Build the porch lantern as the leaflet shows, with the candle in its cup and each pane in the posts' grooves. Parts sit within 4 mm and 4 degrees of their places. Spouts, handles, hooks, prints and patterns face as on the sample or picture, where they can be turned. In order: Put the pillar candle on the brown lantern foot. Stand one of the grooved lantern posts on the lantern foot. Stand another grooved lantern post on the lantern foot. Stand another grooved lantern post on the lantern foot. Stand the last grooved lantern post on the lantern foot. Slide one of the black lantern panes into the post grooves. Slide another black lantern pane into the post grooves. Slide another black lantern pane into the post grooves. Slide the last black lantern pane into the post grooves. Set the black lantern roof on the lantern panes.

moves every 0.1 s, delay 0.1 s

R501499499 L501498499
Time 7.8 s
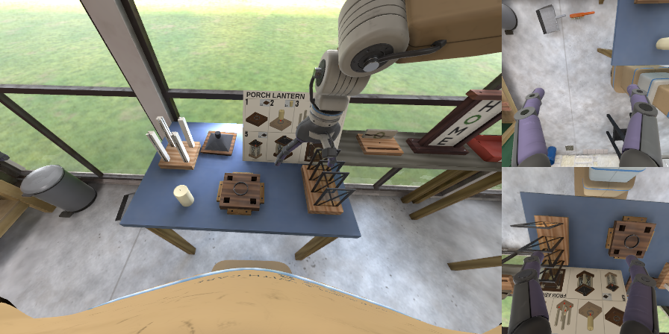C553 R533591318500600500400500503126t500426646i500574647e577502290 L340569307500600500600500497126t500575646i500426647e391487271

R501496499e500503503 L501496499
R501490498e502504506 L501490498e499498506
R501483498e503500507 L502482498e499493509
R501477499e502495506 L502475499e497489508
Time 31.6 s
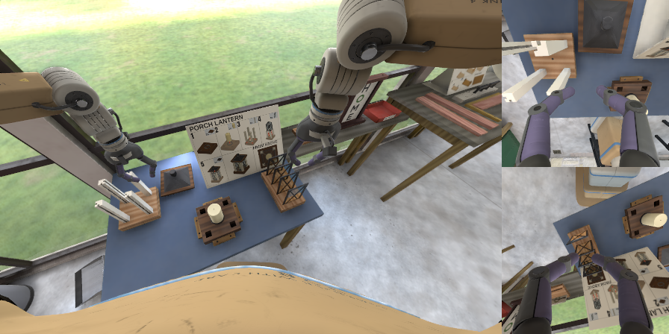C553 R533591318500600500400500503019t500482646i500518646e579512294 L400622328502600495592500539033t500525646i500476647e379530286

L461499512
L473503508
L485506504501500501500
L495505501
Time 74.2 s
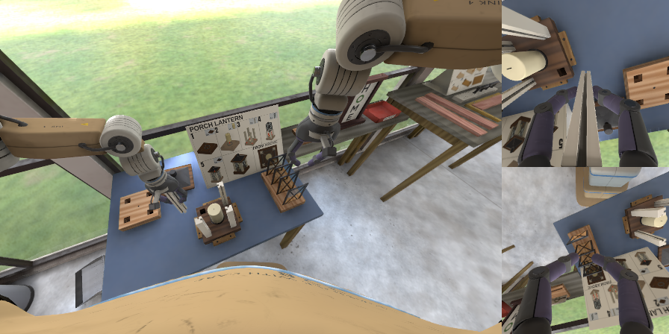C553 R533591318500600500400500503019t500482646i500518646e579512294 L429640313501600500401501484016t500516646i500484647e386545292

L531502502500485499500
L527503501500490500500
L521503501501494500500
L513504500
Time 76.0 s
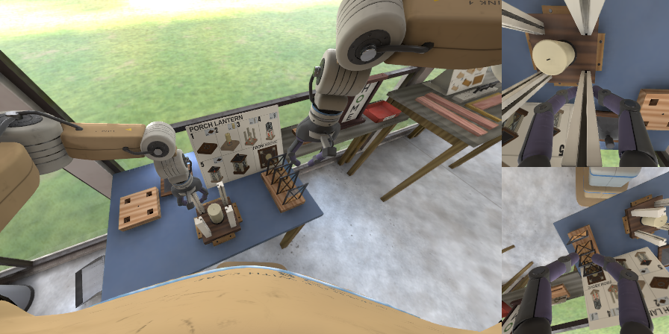C553 R533591318500600500400500503019t500482646i500518646e579512294 L445646314501600501410502457016t500516646i500484647e399552297

L500508499
L500508499
L500507498
L500505498t500482492i500527487
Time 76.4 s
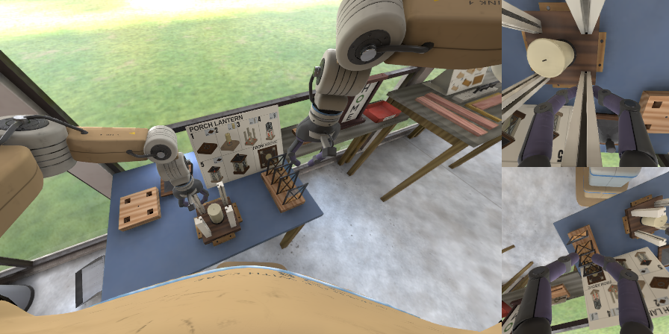C553 R533591318500600500400500503019t500482646i500518646e579512294 L445649314501600501410502457016t500516646i500484646e400554297

Lt500479490i500531484
Lt500476488i500535480
Lt500473486i500538477
Lt500471484i500542473
Lt500470483i500543472
hold
L501504499
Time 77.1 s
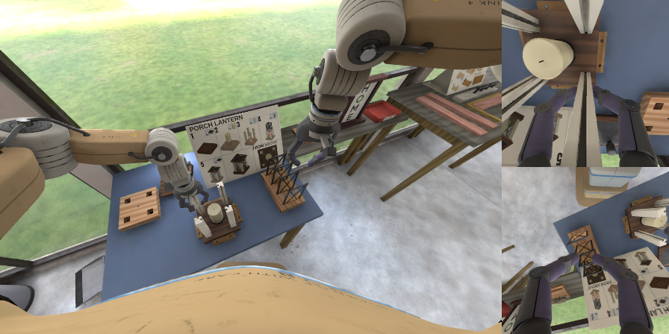C553 R533591318500600500400500503019t500482646i500518646e579513294 L445650314501600501410502457015t500515645i500484646e400555297

L501508499
L500510498e505504501
L500511498t500477489i500534481
L500510498t500492497i500513495
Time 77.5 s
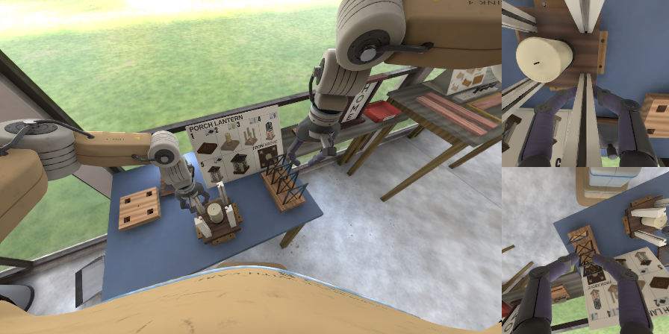C553 R533591319500600500400500503019t500482646i500518646e579512294 L445653314501600501410501457015t500515645i500484646e401556297

L500512498t500501500i500499500
Lt500503500i500497500
Lt500505500i500495501
L499511498t500508501i500491501
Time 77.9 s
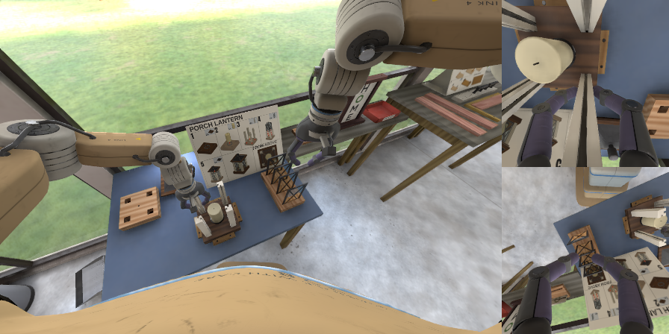C553 R533591319500600500400500503019t500482646i500518646e578513295 L445654315502600502410502457021t500519645i500482646e401556298

L499510497t500509501
L499507496t500505500i500495500
L498504496t500501500i500499500
L499501497
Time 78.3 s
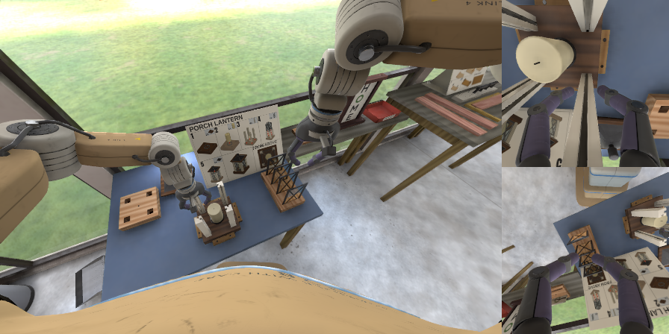C553 R533591319500600500400500503019t500482646i500518646e578513295 L445653315502600502410502457035t500527646i500475647e401556298

L499499497
hold
hold
hold
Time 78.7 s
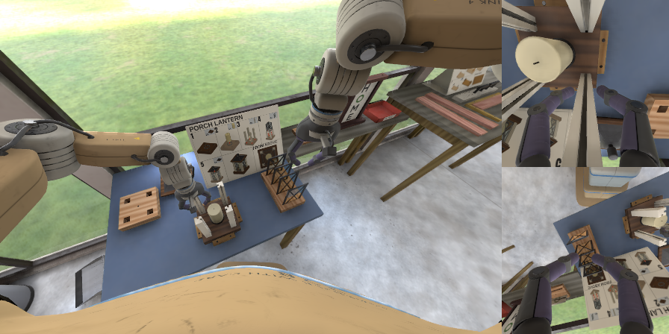C553 R533591319500600500400500503019t500482646i500518646e579512294 L445653314502600501410502457034t500526646i500475647e401556297

L500491498t500504500i500496500
L500482498
L500475499
L500470499
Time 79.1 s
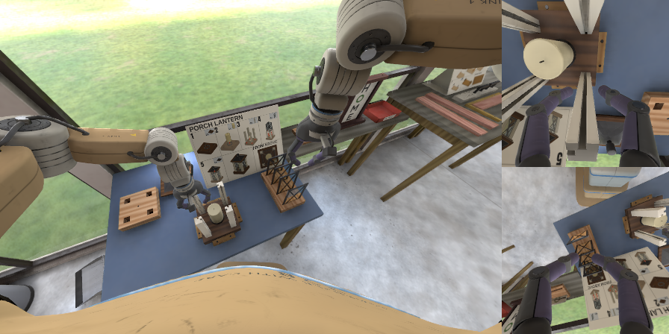C553 R533591318500600500400500503019t500482646i500518646e579512294 L445648314502600501410502457041t500529646i500472647e400554297

L501463499e498473504
L501455499e501458506
L500452499e500453504
L496452498500500501500e498453499
